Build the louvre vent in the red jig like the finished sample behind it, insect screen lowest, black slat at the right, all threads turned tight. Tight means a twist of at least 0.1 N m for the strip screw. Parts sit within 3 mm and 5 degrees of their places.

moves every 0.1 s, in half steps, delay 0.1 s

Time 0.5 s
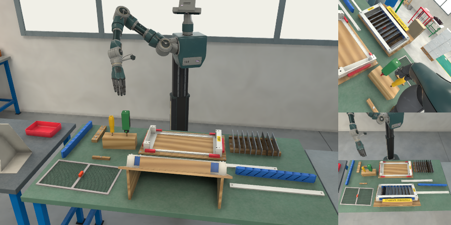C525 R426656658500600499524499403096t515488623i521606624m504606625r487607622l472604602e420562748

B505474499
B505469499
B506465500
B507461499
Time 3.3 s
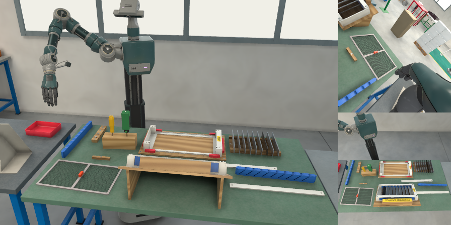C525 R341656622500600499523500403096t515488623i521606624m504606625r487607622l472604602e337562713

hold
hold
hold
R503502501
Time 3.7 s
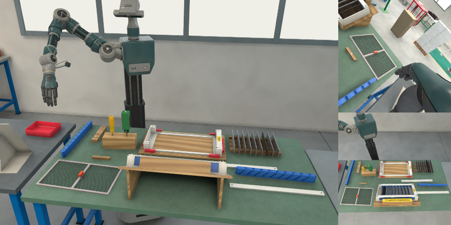C525 R341656622500600499523499403096t515488623i521606624m504606625r487607622l472604602e337562713

R503512501e496520500
R502528499e496536501
R502538499e496546501
R503536501e496544501
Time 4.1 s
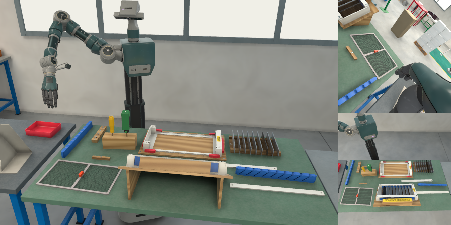C525 R341661622500600500523500403096t515488623i521606624m504606625r487607622l472604602e337567713

R503524501e496532501
hold
hold
hold
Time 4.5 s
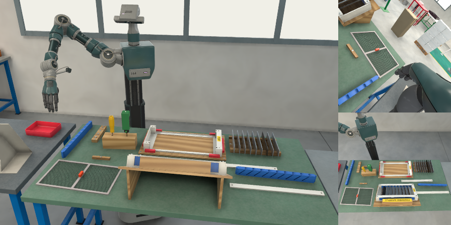C525 R341664622500600499523499403096t515488623i521606624m504606625r487607622l472604602e337570713

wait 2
R504500499
R506498493498498501500
R508496488496496500500e493508494
R511496479493496498500e493508488
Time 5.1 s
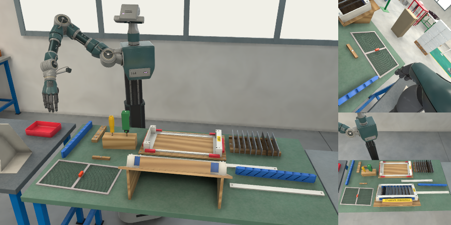C525 R341664621500600499524499403096t515488623i521606624m504606625r487607622l472604602e337571712

R513494472491496499500e492508484
R515492465487494499500e489510481
R516490458485492499500e487512477
R517492453483492500500e486514473
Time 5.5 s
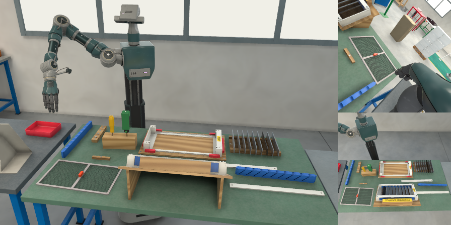C525 R343663614501600491527491404096t515488623i521606624m504606625r487607622l472604602e335571708

R518492446483494500500e486516469
R517490442481496501500e485518467
R514492439480496503500e485520465
R509494439481498505500e482522464
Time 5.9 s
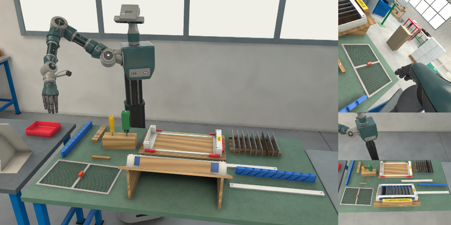C525 R346661602501598479531480407096t515488623i521606624m504606625r487607622l472604602e333573701

R507496440481502507500e483526461
R505500438483504506500e483528461
R502508444486506509500
R496514448491508510500e485534459
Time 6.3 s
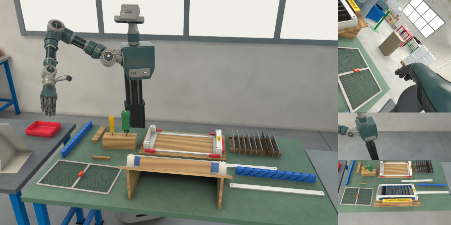C525 R347661589497595468531470410096t515488623i521606624m504606625r487607622l472604602e331578693

R493522453495510510500e483538461
R492532462502510512500e483542461
R492542473507510512500e486542463
R496548482513510512500e489542464
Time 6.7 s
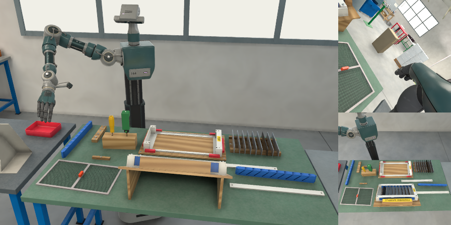C525 R345666580488594468527472408096t515488623i521606624m504606625r487607622l472604602e328585685

R499554492519508510500e489544466
R506556498522502509500e488552468
R509550496521494509500e488558473
R516540492517486511500e488562479
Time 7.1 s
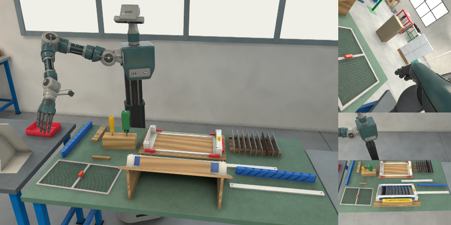C525 R344678578480596481525487404096t515488623i521606624m504606625r487607622l472604602e325595678

R522532490517480511500e490568478
R529528491515476507500e492570479
R535526496515474505500
R540526498513470501500
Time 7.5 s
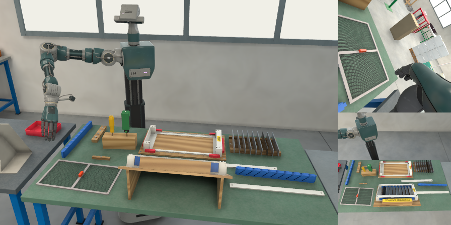C525 R349685576477597490539500408096t515488623i521606624m504606625r487607622l472604602e324609674

R542522499514468497500
R546518502513466495500
R548514503511466494500
R548510503505466492500
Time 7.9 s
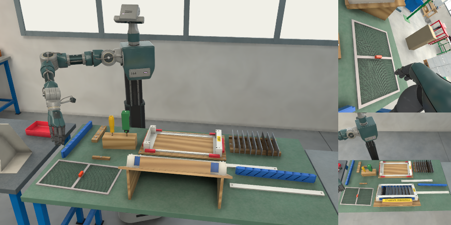C525 R357690576480598495559507420096t515488623i521606624m504606625r487607622l472604602e324620671

R546508504505468490500
R542504504503470490500
R540502504500472489500
R536500504498476490500
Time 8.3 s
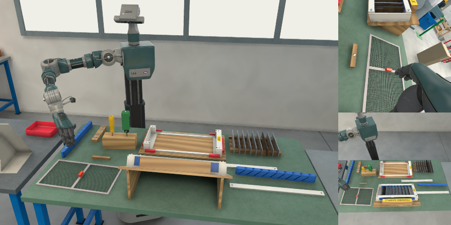C525 R367692576488599494576505435096t515488623i521606624m504606625r487607622l472604602e326628669

R531498503499480492500e508534493
R527496503499484492500
R518498504500488494500
R511496502499492496500
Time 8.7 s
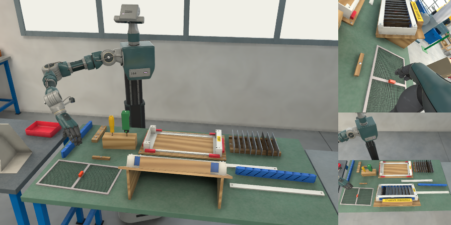C525 R373692576496600492584499446096t515488623i521606624m504606625r487607622l472604602e327633667

hold
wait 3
R503498503
R504498505
R504498505
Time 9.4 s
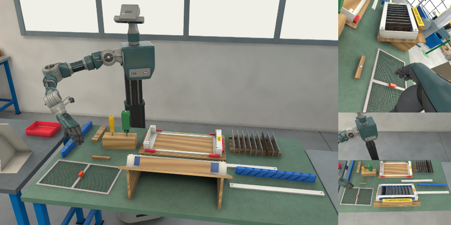C525 R374691576497600492586498448096t515488623i521606624m504606625r487607622l472604602e327633667

hold
hold
R513508489498492501500t500502501i500498501m500497500r500497500l500498501
R526518471499482503500t500508501i500492501m500492500r500492500l500494503
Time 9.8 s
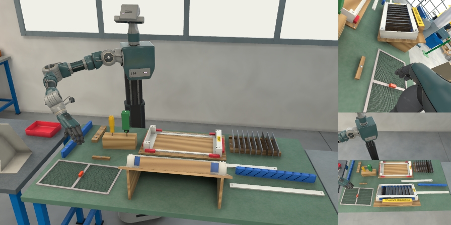C525 R374691577497600492586498448096t515488623i521606624m504606625r487607622l472604602e328635666

R538528454499474503500t500511501i500489501m500488500r500488500l500492504
R545532443497470503500t500512500i500487500m500488500r500488500
R548534441497470503500t500512500i500489500m500488500r500488500l501495502
R545532445497470503500t500513500i500489500m500488500r500488500l501493503
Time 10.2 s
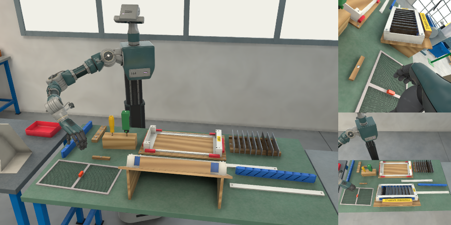C525 R382698566497599490594499465076t515501624i521591625m504593625r488593622l472596606e340650653

R535524457497476503500t500514500i500488500m500488500r500488500l500488503
R526516471497482503500t500512500i500489500m500488500r500488500l500485502
R513508489t500510500i500489500m500489500r500489500l500487500
Rt500501500i500499500m500499500r500495500l500493499
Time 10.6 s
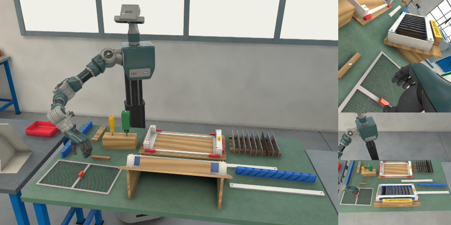C525 R388703558497599488598500481045t515517624i521577626m504577625r488577622l473581610e349655644

Rt500508499i500495499m500498499r500497500l500495500
Rt500501500i500498500m500497500
R503498501t500499500i500499500m500499500
R502502499t500506499i500496500m500498500r500499500
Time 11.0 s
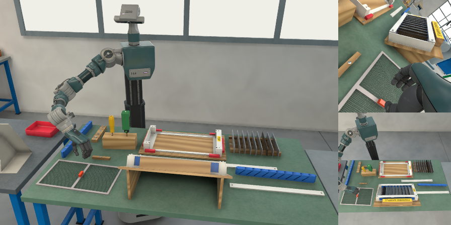C525 R388703558497599488598500481036t515522624i521572625m504573625r488573622l473574609e349655644

R499516492t500501500i500499500
R497536480t501509498i500495499m500497499
R494556468499502498500t500498501i500501500m500499500
R494568466
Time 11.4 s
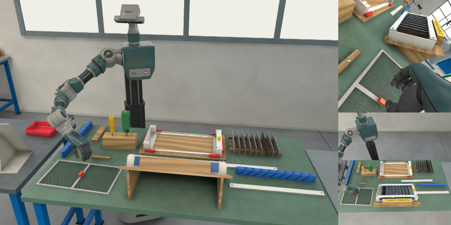C525 R388708555498599488598500480029t516526623i521569625m504571625r488572622l473574609e354657641

R495566476
R498556488
R499544496
R500534500
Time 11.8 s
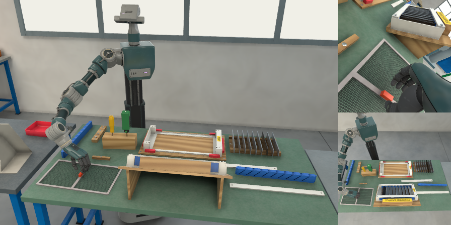C525 R387721550498599488598499480034t515522625i521571625m504572625r488572622l473574609e362660637

R501518502
hold
hold
R501498504500502500500t501509500m500496501
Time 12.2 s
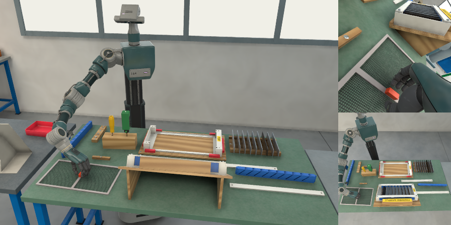C525 R386725549498599488598499480034t515522625i521571625m504572625r488572622l473574609e363661636

Rt500509500i500496500m499496501
Rt500510500i501496501m499496501
Rt500511499m500495500
Rt501512498m500494499
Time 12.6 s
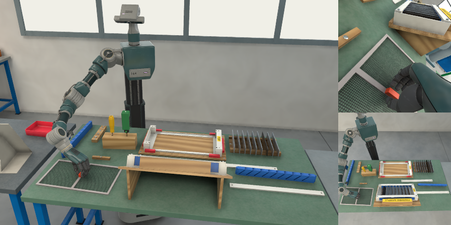C525 R387725549498599488598499479018t515534625i521568626m503567626r488572622l473574609e363661637

R501500504t502512498m500494499
Rt502514496m500494498
Rt502516495m501494498
Rt501516495m501493498
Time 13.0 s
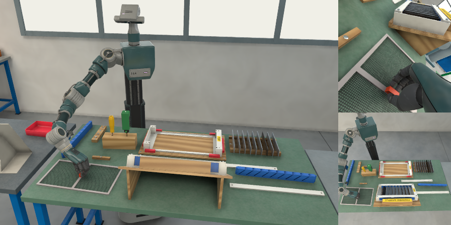C525 R386725549498599488598499479011t516540624i522568626m503562625r488572622l473574609e363661637

hold
Rt500516495
Rt499514495
R503498503
R504480505t497500499i500499500
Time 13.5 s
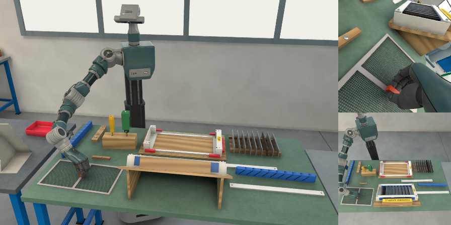C525 R386725549498599488598499479009t516542624i522567626m504564626r488572622l473574609e363661637

R504456511t495497499i500498500
R504432526t494495500
R505422541t496498499e444478532
R507432540t499505498
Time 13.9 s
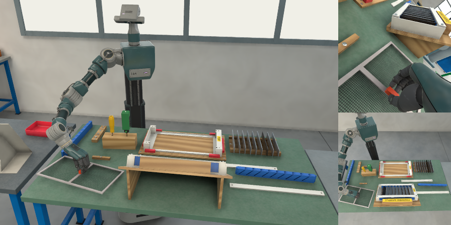C525 R387716552498599488598500479012t511536625i522565626m504559625r488572622l473574609e354658642

R507454529t502509497
R506480515t502507499
Rt502503500
hold
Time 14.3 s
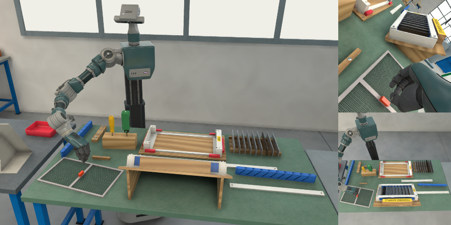C525 R388708557498599488598499479002t512544622i522565626m504556624r488572622l473574609e350656645

hold
B500501499
B501507494
B504518484
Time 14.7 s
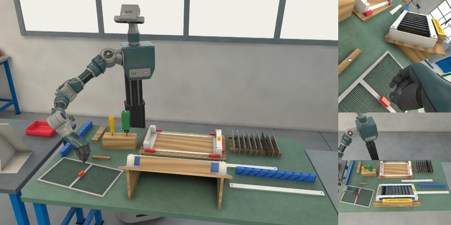C525 R387708557498599488598499479002t513543623i522565626m504556624r488572622l473574609e350656645

B507532471
B510545460
B512555451
B515561445
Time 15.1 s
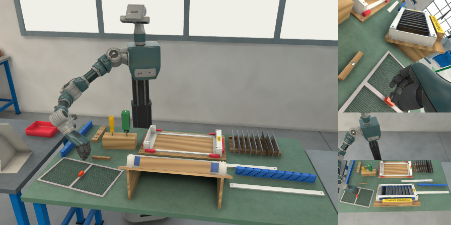C525 R388707564497599488595499469002t513543623i522565626m504556624r488572622l473574609e360656655

B516564442
B516564442
B515561444
B513555449
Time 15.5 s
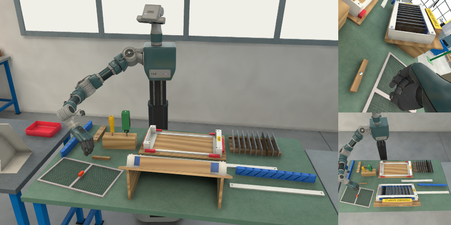C525 R390707574495599489588499453002t513543623i522565626m504556624r488572622l473574609e377656668

B511547457
B508536467
B505523479
B502510491
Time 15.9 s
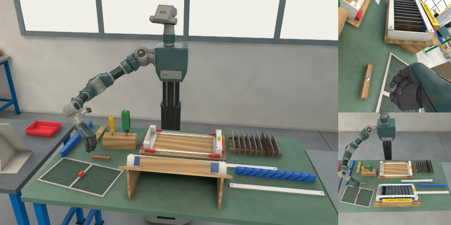C525 R392707580494599490583499445002t513543623i522565626m504556624r488572622l473574609e389656675

hold
hold
hold
hold
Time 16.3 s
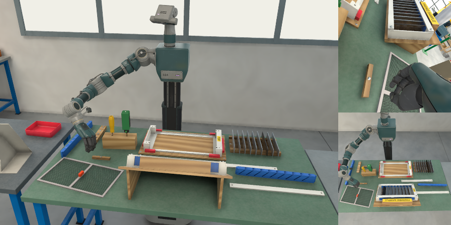C525 R391708580494599490583499444002t513543623i522565626m504556624r488572622l473574609e389656675

hold
hold
hold
hold
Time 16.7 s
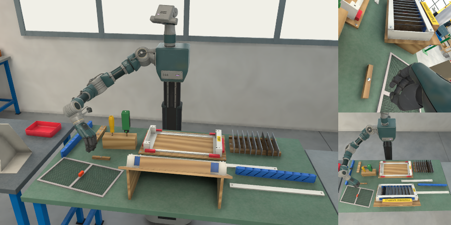C525 R392708580494599490583499444002t513543623i522565626m504556624r488572622l473574609e389656675

R522476500500498500500
R540452500501496502500
R559426497501494504500
R569416496501492504500
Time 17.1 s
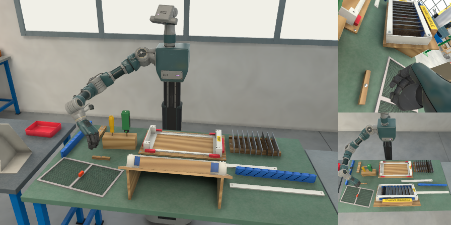C525 R398699580493599490584501446002t513543623i522565626m504556624r488572622l473574609e388654675

R576410493501490502500
R577410495501490502500
R575408495501490502500
R575408495501490502500
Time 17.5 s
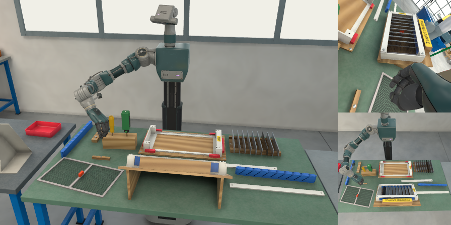C525 R413681578492599490588502453002t513543623i522565626m504556624r488572622l473574609e388650670

R578412498501490502500
R584420503501490504500
R594436512501490504500
R606454520501488504500
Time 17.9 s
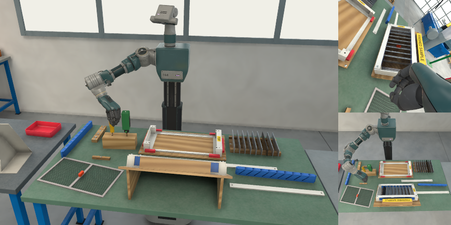C525 R430665578490599490591505459002t513543623i522565626m504556624r488572622l473574609e391647662

R610476531501486504500e517498472
R610494538501486504500
R610506542501488504500
R612510543503488501500
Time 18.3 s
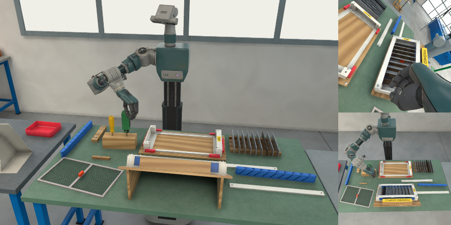C525 R452662585488599490594508468002t513543623i522565626m504556624r488572622l473574609e395648656

R612510543503488501500
R612510543501486504500
R610512542501486504500
R609518545501488504500
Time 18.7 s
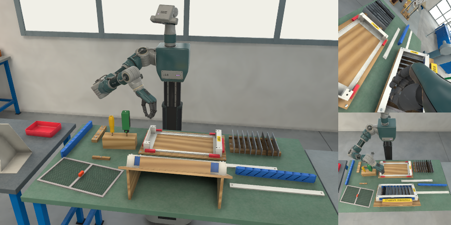C525 R475665593487599490597511477002t513543623i522565626m504556624r488572622l473574609e404651649

R602530549501490502500
R594544552501490502500
R582560555501492502500
R573572554500494500500
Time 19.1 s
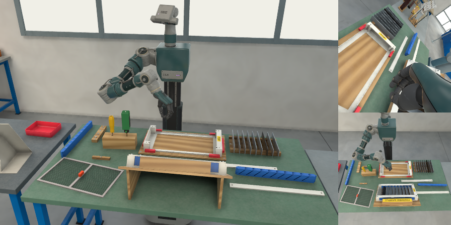C525 R494674603485598490598513483002t513543623i522565626m504556624r488572622l473574609e413657644

R568578556500496500500
R563574553500496500500
R550560543500496500500
R535542530
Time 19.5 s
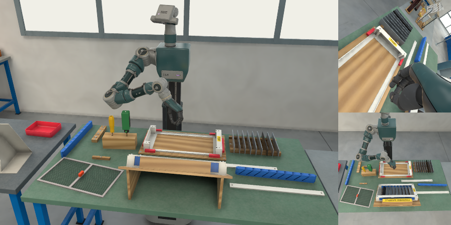C525 R506688614485598489598513486002t513543623i522565626m504556624r488572622l473574609e419667647

R519522516
hold
R503500501
hold
hold
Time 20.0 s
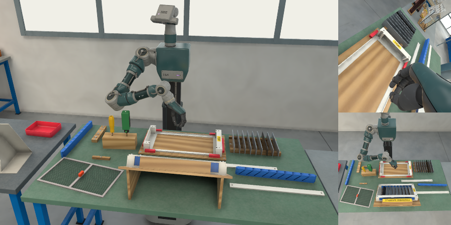C525 R508691615485598489598513487002t513543623i522565626m504556624r488572622l473574609e420668648

hold
R501500502
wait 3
B500497502
B499491508
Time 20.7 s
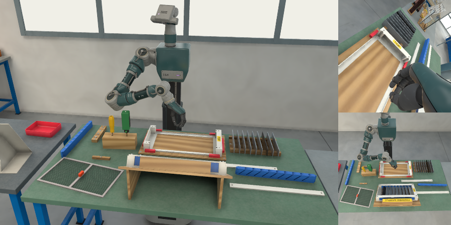C525 R508692615485598489598513487002t513543623i522565626m504556624r488572622l473574609e419668648

R501500502 B497482516
B495472525
B495463533
B494456539
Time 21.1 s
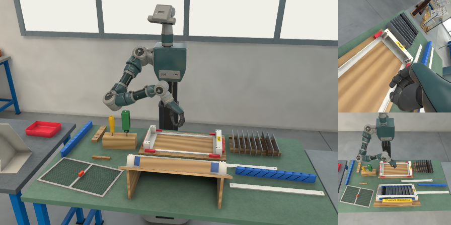C525 R504692619486598488599513493002t513543623i522565626m504556624r488572622l473574609e414668646

B494451544
B493447547
B493445550
B493445549
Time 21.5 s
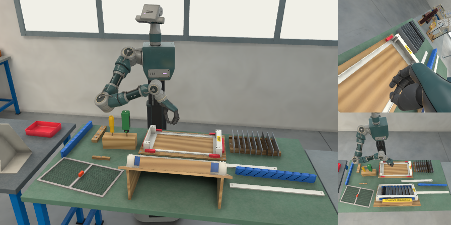C525 R495692625488598487599513506002t513543623i522565626m504556624r488572622l473574609e403668640

B494447548
B494450544
B495456540
B495463533
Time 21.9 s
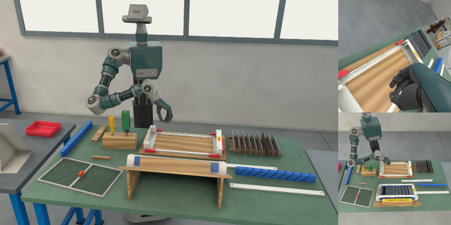C525 R486692630490598485597513519002t513543623i522565626m504556624r488572622l473574609e393668632

B496472526
B497481518
B498490509
hold
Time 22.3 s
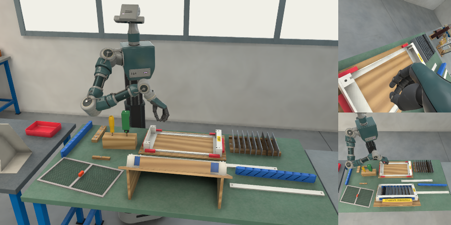C525 R482692631491598485596513524002t513543623i522565626m504556624r488572622l473574609e389669629

hold
R484498480500504500500t502494501i499494499m500504502r500494500l500494500
R462496455501506497500t502485502i499500499m500510502
R441494428501510497500t502481501i499507499m500514501r500501500l500501500
